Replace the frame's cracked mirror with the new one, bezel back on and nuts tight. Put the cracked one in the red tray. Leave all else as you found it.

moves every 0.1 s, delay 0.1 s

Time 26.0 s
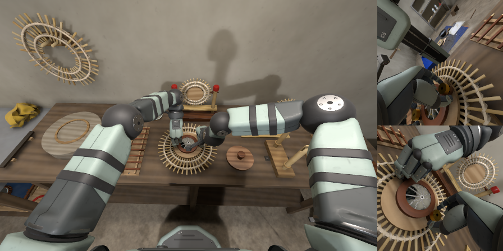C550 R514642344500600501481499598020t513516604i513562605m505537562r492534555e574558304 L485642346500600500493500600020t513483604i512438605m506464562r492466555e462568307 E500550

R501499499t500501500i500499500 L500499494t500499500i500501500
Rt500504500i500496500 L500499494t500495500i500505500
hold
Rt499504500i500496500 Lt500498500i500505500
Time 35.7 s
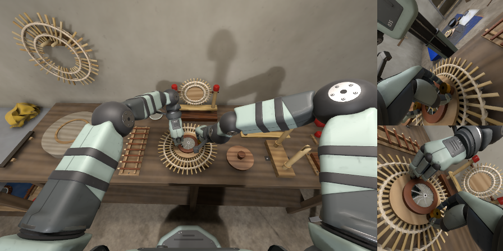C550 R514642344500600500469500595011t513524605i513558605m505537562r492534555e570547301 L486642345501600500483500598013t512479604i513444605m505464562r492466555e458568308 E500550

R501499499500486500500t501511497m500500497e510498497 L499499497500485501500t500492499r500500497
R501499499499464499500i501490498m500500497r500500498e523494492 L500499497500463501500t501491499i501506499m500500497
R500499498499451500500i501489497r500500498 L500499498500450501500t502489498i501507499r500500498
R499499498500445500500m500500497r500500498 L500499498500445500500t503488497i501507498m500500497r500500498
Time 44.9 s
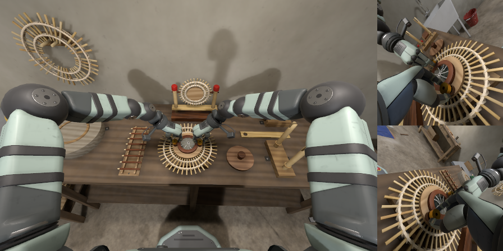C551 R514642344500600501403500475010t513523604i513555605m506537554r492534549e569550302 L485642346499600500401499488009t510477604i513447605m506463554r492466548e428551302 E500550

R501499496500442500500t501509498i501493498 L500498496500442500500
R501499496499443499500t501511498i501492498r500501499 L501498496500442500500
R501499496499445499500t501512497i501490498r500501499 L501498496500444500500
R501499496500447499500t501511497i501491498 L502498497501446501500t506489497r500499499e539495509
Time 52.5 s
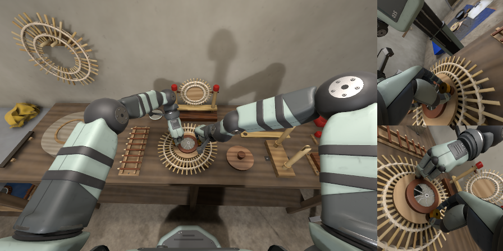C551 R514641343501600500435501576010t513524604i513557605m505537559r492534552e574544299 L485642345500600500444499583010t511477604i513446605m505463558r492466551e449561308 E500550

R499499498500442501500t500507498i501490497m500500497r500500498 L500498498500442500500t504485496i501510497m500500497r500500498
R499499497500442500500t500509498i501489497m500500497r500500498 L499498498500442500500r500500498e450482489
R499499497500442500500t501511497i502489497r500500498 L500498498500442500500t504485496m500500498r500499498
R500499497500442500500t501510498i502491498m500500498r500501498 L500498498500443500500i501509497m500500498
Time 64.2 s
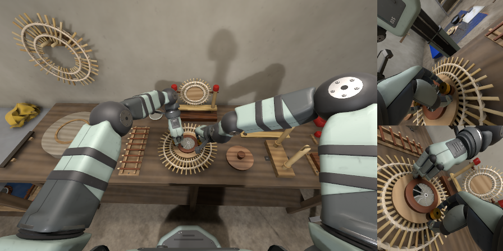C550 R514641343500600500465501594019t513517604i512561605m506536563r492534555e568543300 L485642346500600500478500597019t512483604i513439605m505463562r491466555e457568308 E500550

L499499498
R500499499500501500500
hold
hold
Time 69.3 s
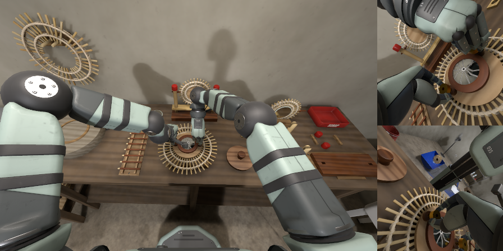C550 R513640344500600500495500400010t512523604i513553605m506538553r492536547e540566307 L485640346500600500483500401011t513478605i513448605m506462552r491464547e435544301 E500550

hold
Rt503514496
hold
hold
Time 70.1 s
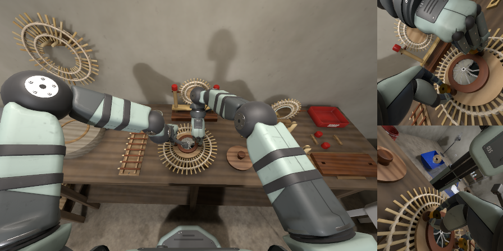C550 R513640344500600500495500400010t512523604i513554605m506538553r492536547e540566307 L485640346500600500483500402011t513478605i513448605m506462552r491464547e436543301 E500550

L501499499
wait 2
R501498498 L501498499
R501496498 L501496499
R501494498 L500494499
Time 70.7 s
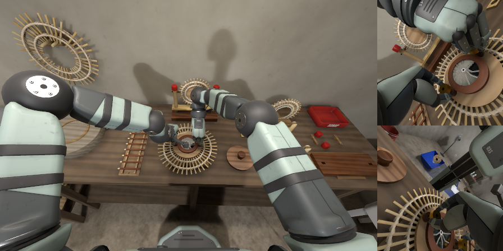C550 R514639343500600500495500400010t512523604i513554605m506538553r492536547e540565307 L485640346500600500483500402011t513478605i513448605m506462552r491464547e436543301 E500550

R500493498500503500500 L499493497
R500495498500523500500 L496494493500501500500
R501497498501544500500 L490496487500502500500
R502498498501555500500 L482498478500504500500
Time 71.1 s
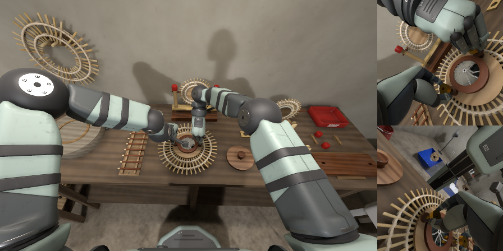C550 R514637343500600500473500404010t512523604i513554605m506538553r492536547e547559307 L484638345500600500482500402011t513478605i513448605m506462552r491464547e433541299 E500550

R501497498500558500500 L475497469500506500500
R500498498500558501500e551480492 L470496463500507500500
R500498498501553501500 L467497461500507500500
R502498497501536500500 L467500461500506500500
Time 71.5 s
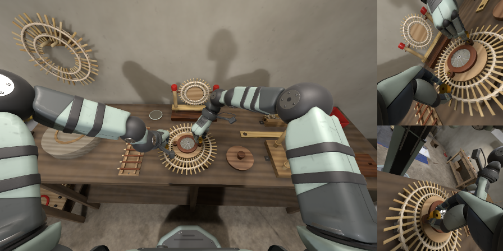C550 R513637343500600500416500446010t512523604i513554605m506538553r492536547e562551304 L474637334500600500475500403011t513478605i513448605m506462552r491464547e422539295 E500550

R503498494500518500500 L471504465500506500500
R506499491500513500500 L479512475500505500500
R509499488500515500500 L487521484
R512500485500516500500 L495527492
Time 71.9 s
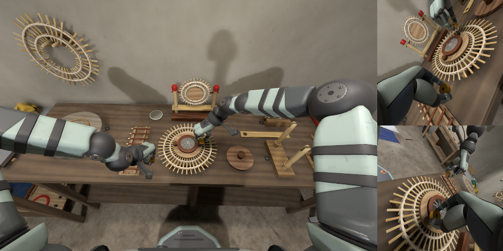C550 R515637341501600500402501482010t512523604i513554605m506538553r492536547e573547301 L463639320500600500466500406011t513478605i513448605m506462552r491464547e406542287 E500550

R513499484500517501500 L499528496e494529509
R513499484500518501500 L501528498
R512498483500519500500 L501525499t499487496
R512498483500519499500e521496487 L500519499
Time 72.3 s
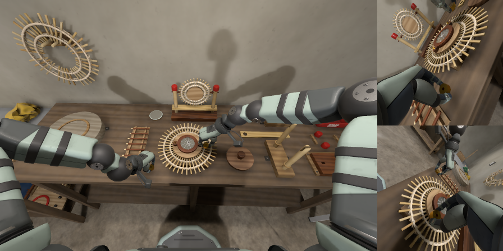C550 R520636334500600500401500511010t512523604i513554605m506538553r492536547e584542294 L461653318500600500466500406011t513478605i513448605m506462552r491464547e402555291 E500550

R512499484500519500500e520497487 L500512499
R513499484500518500500e517497488 L500507499
R513499484500518500500 L500505499t502486497
R512499483500519500500
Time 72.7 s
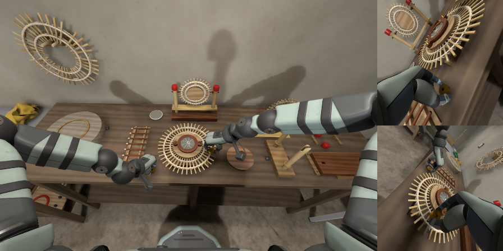C550 R526636328500600500407500538010t512523604i513554605m506538553r492536547e592540289 L461658318500600500466500406011t510479604i513448605m506462552r491464547e402559292 E500550

R512499483500519500500
R512498484500518500500
R512499484500518500500
R511500484500519500500
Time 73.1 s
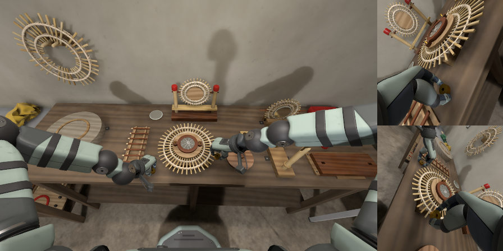C550 R531636322500600500421500561010t512523604i513554605m506538553r492536547e597539284 L461658318500600500466500406011t511479605i513448605m506462552r491464547e402559292 E500550

R511503484500518499500
R510510486500516499500 Lt503486496i502513496
R508518488500513500500
R505526492500507500500
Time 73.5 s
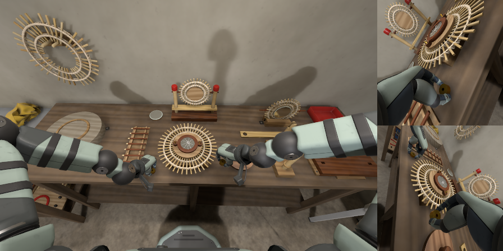C550 R535638316500600500437500578010t512523604i513554605m506538553r492536547e597538283 L461658319500600500466500406011t511479605i513448605m506462552r491464547e402559292 E500550

R502529497500503500500
R501530499
R501528499
R500521498
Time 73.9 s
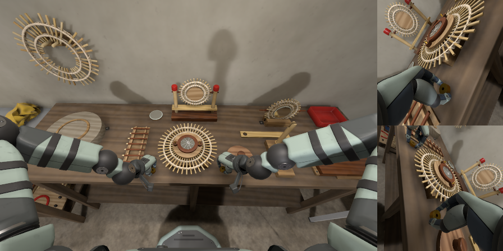C550 R536650315500600500443500582010t512523604i513554605m506538553r492536547e597548289 L461658319500600500466500406011t512478604i513447605m506462552r491464547e402559292 E500550

R500514498
R500508499
R500506499
R500503499
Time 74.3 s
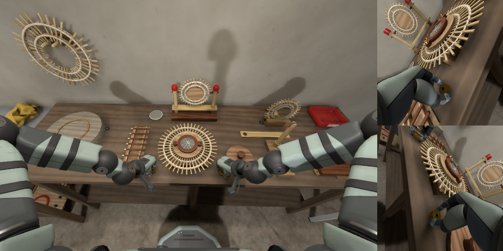C550 R536657314500600500443500582010t512523604i513554605m506538553r492536547e597555292 L461658318500600500466500406011t512478604i513447605m506462552r491464547e402559292 E500550

hold
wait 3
R500499500
R499499501
hold
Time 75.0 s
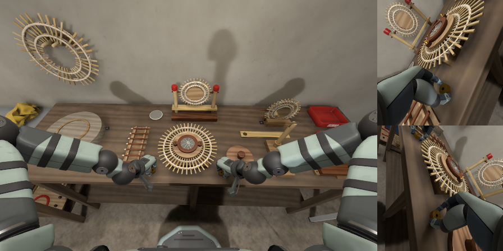C550 R536658314500600500443500582010t512523604i513554605m506538553r492536547e597555292 L461658319500600500466500406011t512478604i513447605m506462552r491464547e402559292 E500550

Rt503514496
hold
hold
Rt501507498i501493498 Lt500494499i501507498
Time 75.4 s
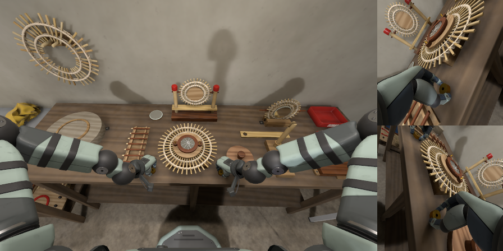C550 R536658315500600500443500582010t513523604i513554605m506538553r492536547e597555292 L461658319500600500466500406011t512478604i513447605m506462552r491464547e402559292 E500550

Rt499500500i500499500 Lt499500500i500501500
Rt499499500i500501500 Lt500501500i500499500
hold
Rt500499500i500501500 Lt501500500i500499500
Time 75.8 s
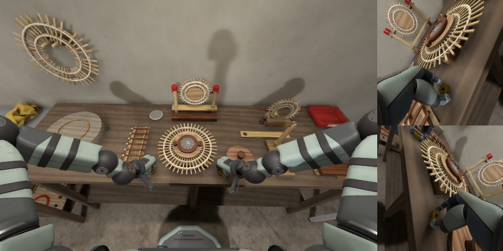C550 R536658315500600500443500582012t513521605i512555606m506538553r492536547e597555292 L461658319500600500466500406013t512480605i513446606m506462552r491464547e402559292 E500550

Ri500501500 Lt500501500i500499500
Rt500497500i500503500 Lt500503500i500497500
hold
Rt500498500i500503500m500499502r500499502 Lt500501500i500497500m500501502r500501502
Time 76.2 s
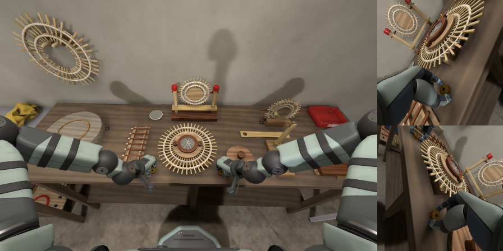C550 R536658315500600500443500582014t513520605i512556606m506538553r492536547e597555292 L461658319500600500466500406015t512481605i513445606m506462552r491464547e402559292 E500550

Rt500501500m500500505r500499504 Lt501499500i500498500m500501506r500502505
Rt500499500i500503500m500500505r500499504 L500500499t501501500i500496500m500501507r500502505
Rt500498500i500503500m500500505r500499505 Li500496500m500501506r500502505
Rm499500505r500499504 Lm500500505r500501504
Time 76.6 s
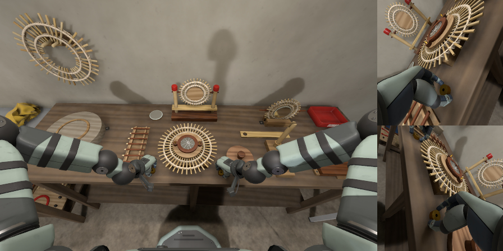C550 R536658315500600500443500582017t513519605i512560606m506537557r492535550e597555292 L461658319500600500466500406017t513482605i513441606m506463557r491465551e402559292 E500550

Rr500499504 Lt500501500
Rr500500502
Lr500500501
Rt500498500i500501500m500500501 L500499499t500502500i500498500
R500498499 L500497499
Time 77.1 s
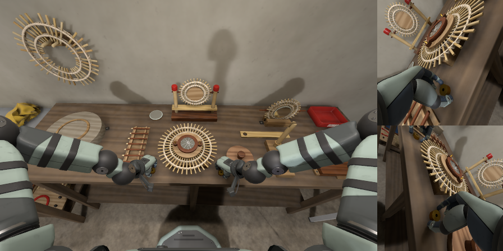C550 R536658315500600500443500582020t512517605i513562606m505537561r492534555e597555292 L461658319500600500466500406020t513483605i513438606m506463562r491466555e402560292 E500550

R500490499e502494496 L500491499
R500479498 L500481499
R500467499t500499500i500501500 L501469500t500501500
R499456500500501501500 L501457500
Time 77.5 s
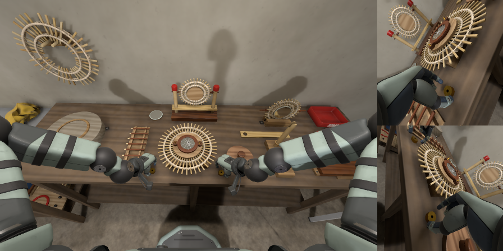C550 R536650315500600500443500582022t512515605i513564606m505537562r492534555e598548289 L461651319500600500466500406023t513485605i513436606m506463562r491466555e402553290 E500550

R495456505499504504500 L505456505499499496500t500501500i500499500
R490467513498508508500 L512466514498496491500
R486481520496511511500 L517479522497493487500
R485493524496513512500 L520491526497492485500
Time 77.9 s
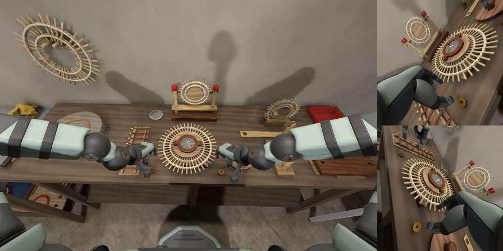C550 R533636319492600498450497586023t512514604i513564606m505537562r492534555e597539284 L465637323509600499470501405024t513486604i513435606m506463562r491466555e402543286 E500550

R485499524496513513500t500499500 L521499526497491484500t500501500
R485501522496513513500 L520501525497491484500e500519510
R485500520496513513500 L521500523497492484500
R485500520497513513500 L520500523498492484500
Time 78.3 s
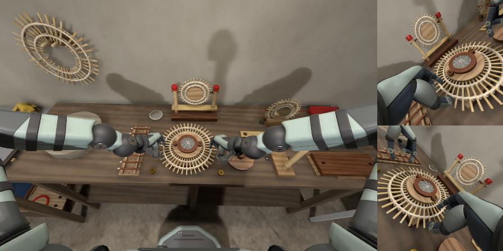C550 R526636328473596495468496595024t512514604i513564606m505537562r492534555e595541287 L474636333532595496482502402024t512486604i513435606m506463562r491466555e403547288 E500550

R485500521497513513500i500501499 L520500523498492484500
R485501521497513513500 L519501522497492485500
R485501520496512512500i500501500 L516501518498494488500
R486501519497512512500 L511500511499496492500
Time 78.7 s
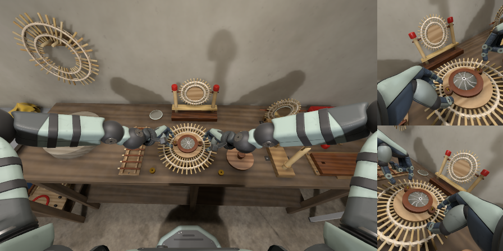C550 R518636339453588497489497599025t512514604i513565605m505537562r492534555e591547293 L484636344553584497494500400024t512486604i513435606m506463562r491466555e405556293 E500550

R488500515498510510500 L506499506500497495500
R493499510498507507500
R496499505499504504500 L501499499
hold
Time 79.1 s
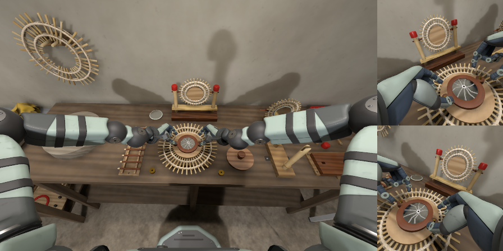C550 R514636344443582500500500600025t512514604i513566606m505537562r492534555e590550295 L486636346557582498497500400024t512486604i513435606m506463562r491466555e406557294 E500550

R499500500
hold
hold
hold
R502505498 L500506499
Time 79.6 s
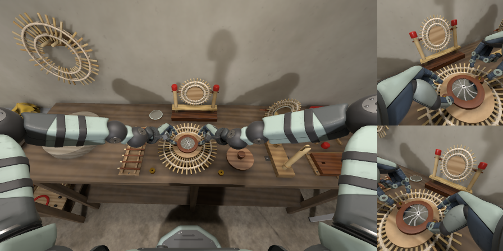C550 R514636345443582501501500600025t512514604i513565606m505537562r492534555e589551296 L486636346557582499497500400024t512486604i513435606m506463562r491466555e406557294 E500550

R503512498500501500500 L499512499
R503517499 L499517499
R502517499t501501500i500498500 L500517499t500499500i500501500
R501515499i500499500e501515504 L500515498
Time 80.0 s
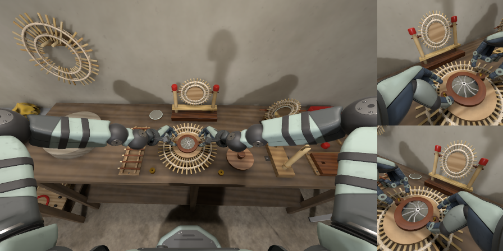C550 R514640344443582501501500600025t512514604i513565606m505537562r492534555e589554297 L485640346557582499497500400024t512486604i513435606m506463562r491466555e406560295 E500550

R500511499t500501500 L500511498
R500505499 L500506498
hold
hold
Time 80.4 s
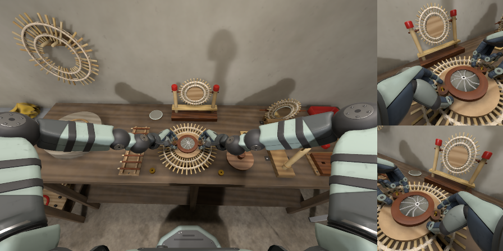C550 R515645344443582501501500600023t513515604i513565606m505537562r492534555e589559298 L485646346557582499497500400023t513486605i513436606m506463562r491466555e407564296 E500550

Rt500502500i500498500 Lt500498500i500503500
R500500499t500505500i500494500 Lt500495500i500506500
hold
Rt500505500i500494500 Lt500495500i500506500
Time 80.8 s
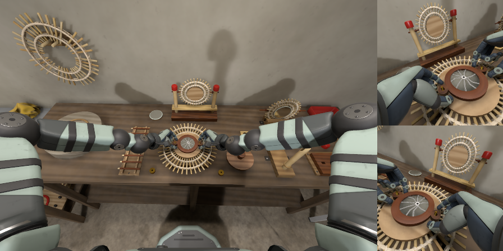C550 R515646344443582501501500600019t513517605i513561606m505537562r492534555e589559298 L485646346557582499497500400019t513483605i513440606m506463562r491466555e407564296 E500550

Rt500504500i500494500 Lt500496500i500506500
Rt500504500i500494500 Lt500496500i500506500
Rt500504500i500493500 Lt500495500i501506500
Rt500505500i500493500 Lt500495500i501507500
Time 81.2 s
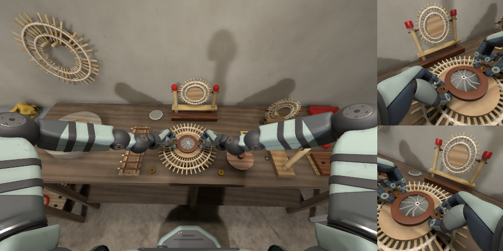C550 R515646344443582501501500600012t513521605i513555606m505537562r492534555e589559298 L485646346557582499497500400011t513478605i513446606m506463562r491466555e407564296 E500550

Rt500503499i500495498 L500499499499500500500t500499499i500503499
Rt500507498i501491497m500500498r500500499 Lt500495499i501506498
Rt501512496i502488495m500500497r500500497 Lt500491497i501510496m500500497r500500498
Lt501490497i502511496
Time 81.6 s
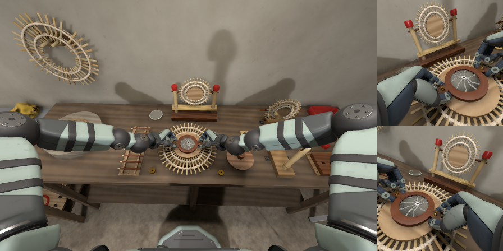C550 R514646344443582501501500600010t513522605i513553606m505537561r492534555e589559298 L485646346557582498497499400009t513477605i513448606m506463562r491466555e407563296 E500550

Rt501513497i502488496m500500497 Lt501489497i502511496r500500497
Rr500500498 Li502511496m500500497
Rt501512497m500500497r500500498 Lt500489497i501512496r500500498
Lm500500497r500500498
Rm500500497r500500498 Lm500500497r500500498
hold
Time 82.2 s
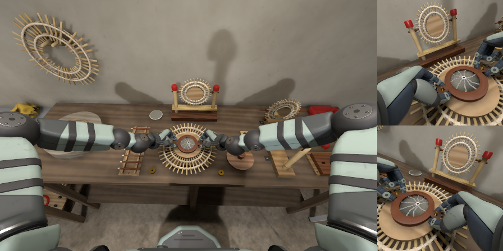C550 R514646344443582501501500600009t513523604i513553605m505537556r492534550e589559298 L485646346557582498497499400008t513476604i513449605m506463556r491466551e407563296 E500550

R501497499 L499498499m500500498r500499498
R501496499m500500498r500501498 L499496499
R501493499 L499494499m500499498r500499498
R501491499 L500491499
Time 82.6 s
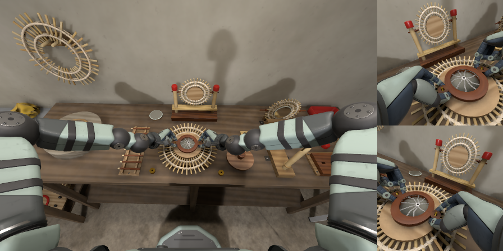C550 R514644344443582501501500600010t513523604i513553605m505537554r492535548e589558297 L485645346557582498497499400008t513476604i513449605m506463554r491465549e407562296 E500550

R501490499 L500489499
R501489499m500501499r500501499 L499488499r500499499
R501488499 L499488499
R501488499 L500488499
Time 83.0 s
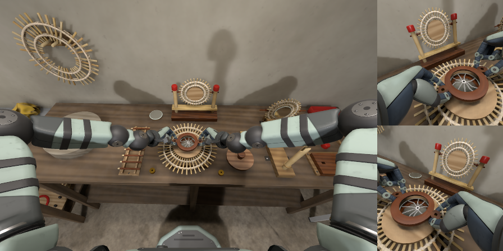C550 R514641344443582501501500600010t513523604i513553605m505538553r492535547e590556297 L485641346557582498497500400008t513476604i513449605m506462553r491465548e407560295 E500550

R501488499 L500489499
R501490499 L499490499
R501493499 L499493499
R501496500 L500495500
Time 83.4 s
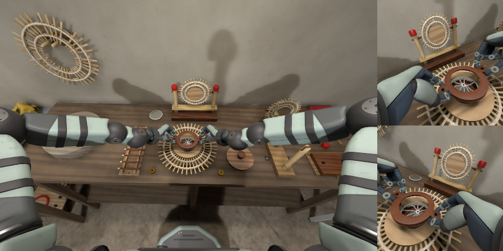C550 R514637344443582501501500600010t513523604i513553605m505538553r492536547e590552295 L485637346557582498497499400008t513476604i513449605m506462553r491464547e406557294 E500550

R501498500
hold
L499499499
hold
Rt500509498i501491498
Rt500503499i500497499
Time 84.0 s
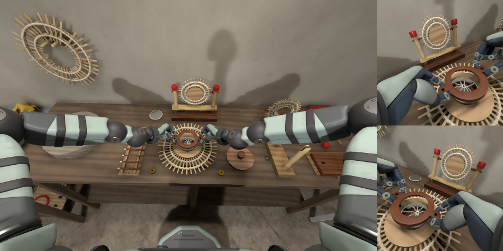C550 R514636345443582501501500600010t513523604i513553605m505538553r492536547e590552295 L485636346557582498497499400008t513476604i513449605m506462553r491464547e406557294 E500550

Rt500499500i500500499
Ri500500499
Rt500499500i500501500
R500499498
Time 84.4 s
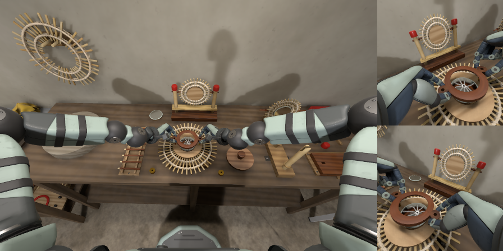C550 R515636345443582501501500600013t513521605i513554605m505538553r492536547e590552295 L485636346557582498497499400008t513476604i513449605m506462553r491464547e406557294 E500550

Rt500497500i500503500
Rt500494500i500507500m500499502r500499502
Rt500493500i500509500m500500505r500499504
Rt500496500m500500505r500500505 Lt501492498i501508498
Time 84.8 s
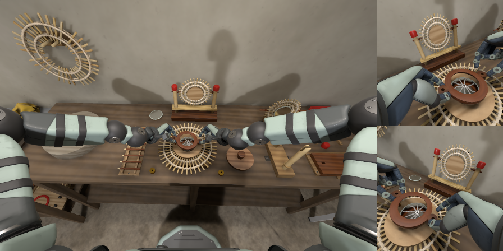C550 R515636344443582501501500600016t513519605i513557605m505538553r492536547e590551295 L485636346557582498497499400008t513476604i513449605m506462553r491464547e406557294 E500550

Rm500500505r500499505 Lt501495499i501505499m500500501
Ri500501500m500500504r500499504 Lm500501502r500500501
Rt500499500i500501500m500499504r500499503 L499498499r500500502
Rt500496500i500504500m500499503 L495494499m500501502e494501496
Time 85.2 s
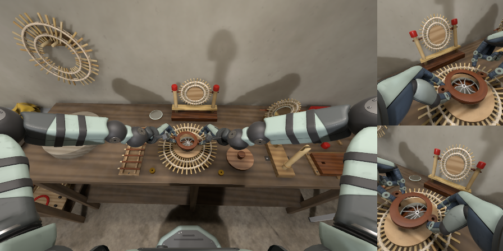C550 R515636344443582501501500600024t513514605i513564605m505538559r492534553e590551295 L485636346557582498497499400008t513476604i513448606m506462554r491464547e406557294 E500550

Rt500494500i500506500r500500501 L488488499
Rr500500501 L477479498
Rt500499500i500501500 L467472496
R497500499500502499500t500498500i500502500 L460470493
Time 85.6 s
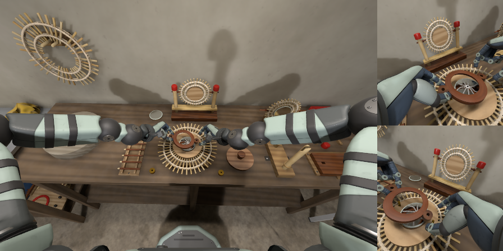C550 R514636344443582501501500600030t513510605i513569605m505537562r492534555e590551295 L480631346557582498497499400008t513476604i513448606m506463555r491464549e401555289 E500550

R493500499499505498500i500501500 L457470490
R490501499499506497500t500495500i500505500 L455471488
R490501499500507497500t500499500i500501500 L455472488i501507498r500501501
R490502499500507497500t500496500i500504500 L456472489500500500500
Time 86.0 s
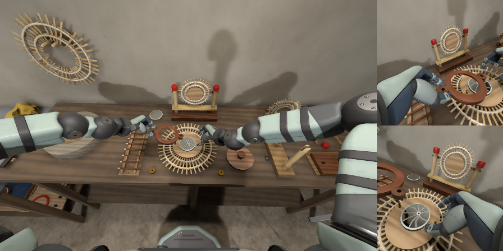C550 R512636345445583503507501600033t513508605i513571605m505537562r492534555e586550297 L462619343557582498497500400008t513477604i513448606m506463555r491464549e388552273 E500550

R490501498500507497500t500498500i500501500 L456472489t501493499i501508498
R490501499500507496500t500495500i500505500 L456472489t501492498i501509497m500499499r500499499
R490501499500507496500t500498500i500501500 L457472489t501491498i501510497r500499498
R490501499500507496500t500495500i500504500 L458473489500500501500t502489497i502511496m500499498
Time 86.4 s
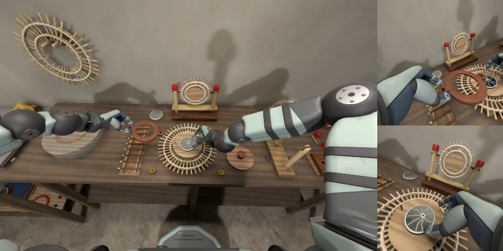C550 R508637345450586508517500599038t513504605i513574605m505537562r492534555e576548301 L444608338558582498497500400008t513477604i513449606m506463555r491465550e379556255 E500550

R491501499500507497500t500498500i500502500 L462475490t502488497i502511496r500499498e492521482
R491502499500507497500t500495500i500505500 L472481492
R491502499500507497500t500498500i500502500 L482488495
R492501499500506497500t500495500i500505500 L492492498t501490497i501509497
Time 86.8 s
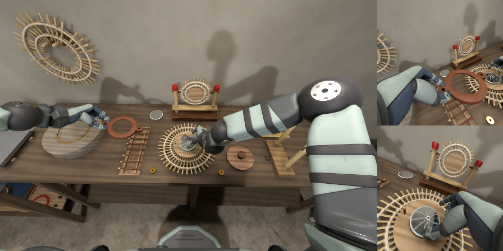C550 R504638345455588513527500596045t513500605i513578606m505537562r492534555e565547303 L428598334558582498497500400008t513476604i513449605m506462553r491464547e375565246 E500550

R494500499500505498500t500493499i500507499 L498497498t501494499i501506499
R497500499t500491498i500508498 Lt501495499i501505499m499500501r500501501
R499500499500501499500t500494499 Lr500501502
Lm500501502
